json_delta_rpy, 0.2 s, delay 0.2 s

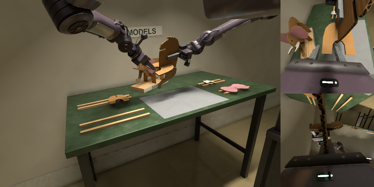R 493 -33 248, -4 99 -14, -95 -8 -30, 6. L 540 55 207, 24 -74 -63, -95 -6 -29, 50. Base. Camera -210 461 363, 86 -38 -35, -43 -90 -7

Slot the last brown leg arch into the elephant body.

{"right": {"grip": 0.00}, "left": {"position": {"x": 4.6, "y": 35.4, "z": -5.2}, "rotation": {"roll": -0.6, "pitch": 2.2, "yaw": 9.5}, "grip": 0.50}}
